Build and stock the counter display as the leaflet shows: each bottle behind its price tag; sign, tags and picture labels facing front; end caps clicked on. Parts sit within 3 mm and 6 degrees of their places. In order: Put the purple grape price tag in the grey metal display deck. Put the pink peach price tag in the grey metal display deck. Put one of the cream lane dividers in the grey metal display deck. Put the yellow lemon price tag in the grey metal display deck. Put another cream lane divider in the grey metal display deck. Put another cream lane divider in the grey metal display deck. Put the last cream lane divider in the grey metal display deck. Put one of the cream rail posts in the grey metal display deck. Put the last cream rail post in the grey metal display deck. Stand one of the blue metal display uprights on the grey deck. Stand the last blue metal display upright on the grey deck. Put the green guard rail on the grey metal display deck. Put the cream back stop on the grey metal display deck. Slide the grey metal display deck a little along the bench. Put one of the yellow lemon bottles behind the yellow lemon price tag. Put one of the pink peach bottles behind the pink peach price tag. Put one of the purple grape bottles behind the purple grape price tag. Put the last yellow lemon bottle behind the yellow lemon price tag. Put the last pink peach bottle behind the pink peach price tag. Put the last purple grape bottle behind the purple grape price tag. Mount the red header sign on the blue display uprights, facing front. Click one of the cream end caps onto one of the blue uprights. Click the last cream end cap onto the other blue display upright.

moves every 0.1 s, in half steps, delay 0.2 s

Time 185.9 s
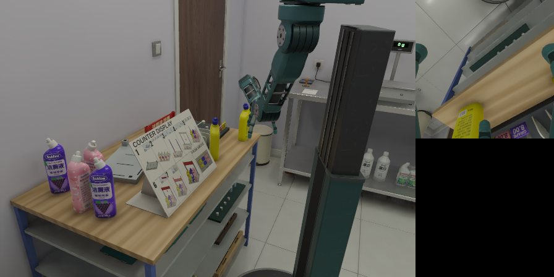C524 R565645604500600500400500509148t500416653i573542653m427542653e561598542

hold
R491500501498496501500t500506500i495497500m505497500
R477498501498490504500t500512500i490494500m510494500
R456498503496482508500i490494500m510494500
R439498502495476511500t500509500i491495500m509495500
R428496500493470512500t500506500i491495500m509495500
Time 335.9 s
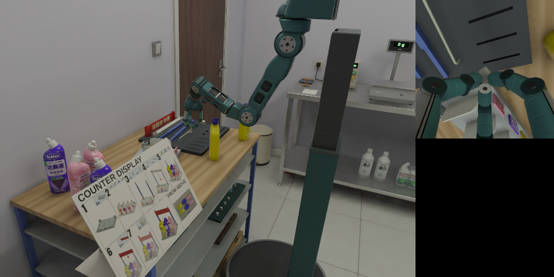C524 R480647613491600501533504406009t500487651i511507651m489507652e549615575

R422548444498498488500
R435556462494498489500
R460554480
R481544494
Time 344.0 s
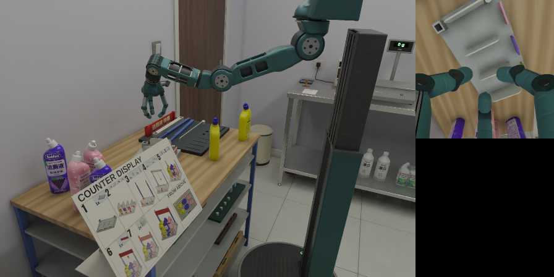C524 R445617569499600502543502410036t500473652i523513652m478513652e518571552

B482499534
R497502504 B491500516
R495504507 B494500498
B490500479
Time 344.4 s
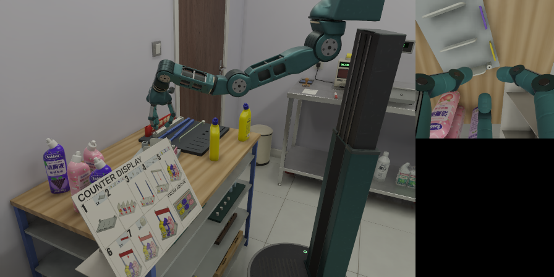C524 R456617543499600502556503417036t500473652i523513652m478513652e530571537

B482500461
R505496505 B473501446
R511492504 B466502435
B462502428
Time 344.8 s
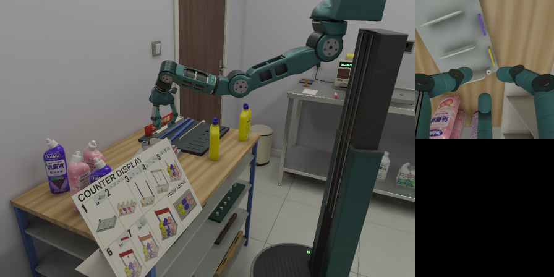C524 R458618550500600502553502415036t500473652i523513652m478513652e534572541

R504496501 B462502427
R498502499 B464502429
B468502437
B474501449
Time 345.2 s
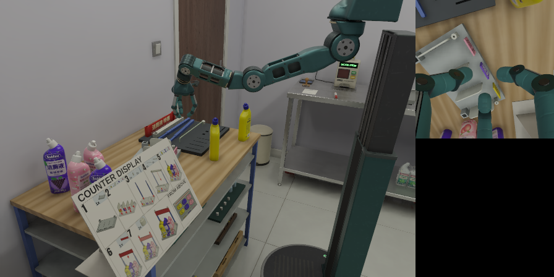C524 R478617582499600502535502406036t500473652i523513652m478513652e549571558

B482501464
R498500496 B491500482
B501500490
R491504496 B510500483
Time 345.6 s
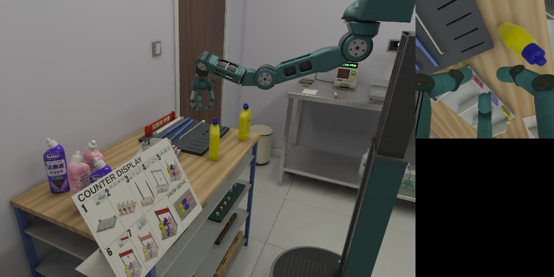C524 R496617604500600502520502402036t500473652i523513652m478513652e562572569

R492506502 B519500465
B527499449
B533498437
R501500509 B536498430
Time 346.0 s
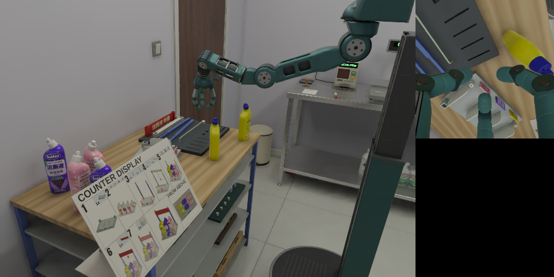C524 R497617613500600503515503401036t500473652i523513652m478513652e561571575

R502500506 B537498429
B535498433
B531498440
B524499453
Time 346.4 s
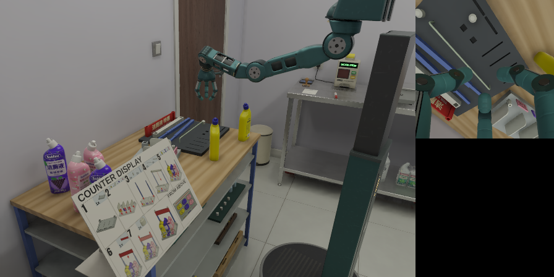C524 R501617650501600502496502400036t500473652i523513652m478513652e557571600

R501498496 B516500470
B507500488
R499496492 B506500506
B512500525
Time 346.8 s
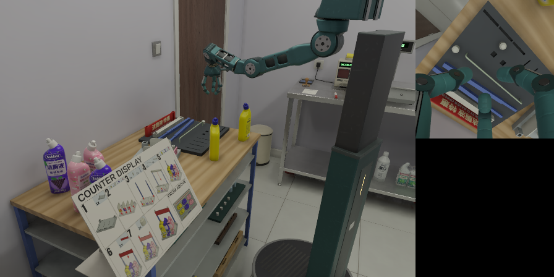C524 R508618677501600502482502402036t500473652i523513652m478513652e557571619

R497498495 B521501544
R492504501 B529501558
R489508503 B534502567
B537502571
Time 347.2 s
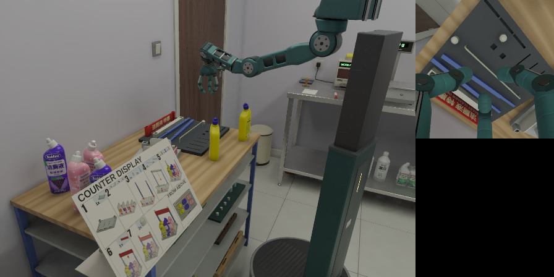C524 R500616671500600503487502401036t500473652i523513652m478513652e550571618

B536502571
B532502563
B526501552
B518501536
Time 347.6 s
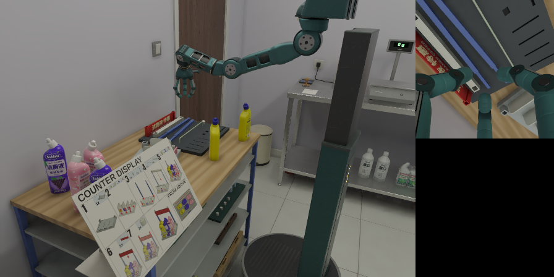C524 R471618656500600502504502400036t500473652i523513652m478513652e529571609

R505498504 B510500518
hold
R507496505
hold
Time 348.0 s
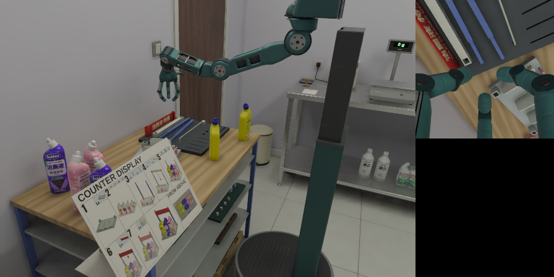C524 R451618638500600502518502402036t500473652i523513652m478513652e518571603

hold
hold
hold
hold
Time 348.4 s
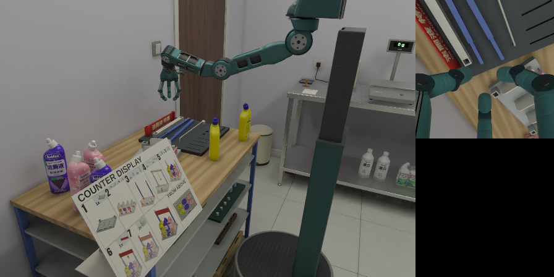C524 R453617639500600502518502402036t500473652i523513652m478513652e518571603

hold
R502498499
hold
R500502500
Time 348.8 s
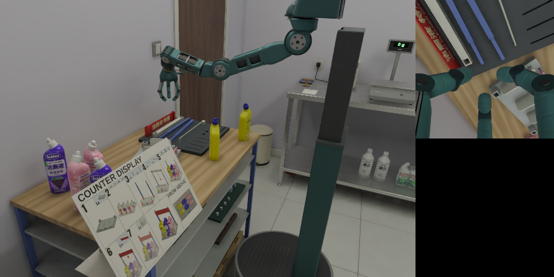C524 R452617639500600502518502402036t500473652i523513652m478513652e518571603

R500512500e500512500
R500526500e500526500
R500542500e500538500
R500552500e500544500
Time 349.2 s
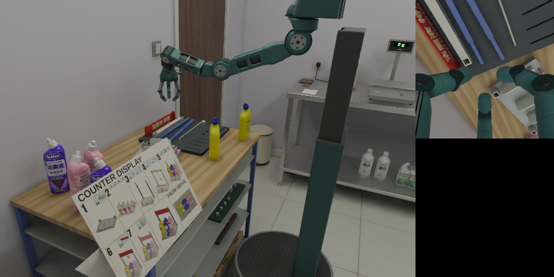C524 R452618639500600502518502402036t500473652i523513652m478513652e518572603

R500552500e500546500
R500548500e500546500
R500542500e500544500
R500542500e500542500
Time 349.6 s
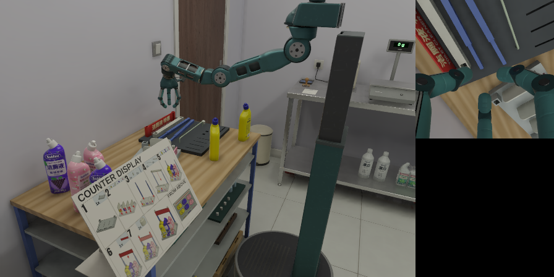C524 R452628639500600502518502402036t500473652i523513652m478513652e519581603

R501540502e500542500
R500540500e500542500
R500538500e500542500
R500532500e498540501
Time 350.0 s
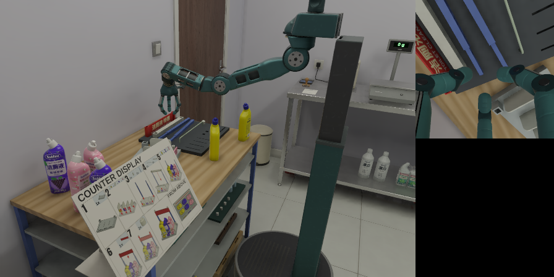C524 R452637639500600502518502402036t500473652i523513652m478513652e519590603

R500518500e498528501
hold
hold
hold
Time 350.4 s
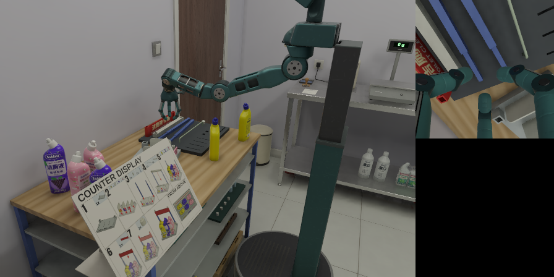C524 R452644639500600502518502402036t500473652i523513652m478513652e518598603

hold
R507514512502500499500
R515530526505500497500
R526546541509500495500
